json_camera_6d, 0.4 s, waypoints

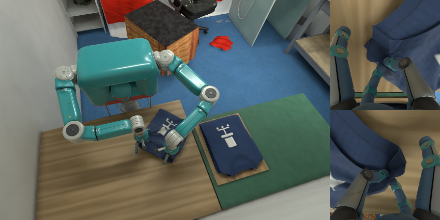R -129 186 1105, 4 54 84, -89 -37 28, 0, tips 0 -1 120, 75 0 122, 0 13 120, -76 0 121. L 28 238 1075, -7 47 88, -90 -40 14, 0, tips 0 6 122, 75 0 122, 0 -5 125, -75 0 122. Base. Camera 1132, 0 -50 -86
{"right": {"position": [-0.129, 0.186, 1.105], "rotation": [-0.463, 0.758, -0.461, -0.885, -0.369, 0.283], "gripper": 0.000, "thumb": [0.000, -0.001, 0.120], "index": [0.075, 0.000, 0.122], "middle": [0.000, 0.013, 0.120], "ring": [-0.076, 0.000, 0.121]}, "left": {"position": [0.028, 0.238, 1.075], "rotation": [-0.420, 0.785, -0.455, -0.905, -0.403, 0.140], "gripper": 0.000, "thumb": [0.000, 0.006, 0.122], "index": [0.075, 0.000, 0.122], "middle": [0.000, -0.005, 0.125], "ring": [-0.075, 0.000, 0.122]}, "base": [0.000, 0.000, 0.000]}

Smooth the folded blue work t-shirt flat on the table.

{"right": {"position": [-0.150, 0.182, 1.106], "rotation": [-0.473, 0.755, -0.454, -0.878, -0.358, 0.318], "gripper": 0.000, "thumb": [0.000, 0.023, 0.097], "index": [0.075, 0.000, 0.122], "middle": [0.000, -0.023, 0.089], "ring": [-0.075, 0.000, 0.122]}, "left": {"position": [0.008, 0.231, 1.078], "rotation": [-0.460, 0.767, -0.447, -0.882, -0.453, 0.131], "gripper": 0.000, "thumb": [0.000, -0.022, 0.097], "index": [0.075, 0.000, 0.122], "middle": [0.000, 0.036, 0.075], "ring": [-0.075, 0.000, 0.122]}, "base": [0.000, 0.000, -0.001]}
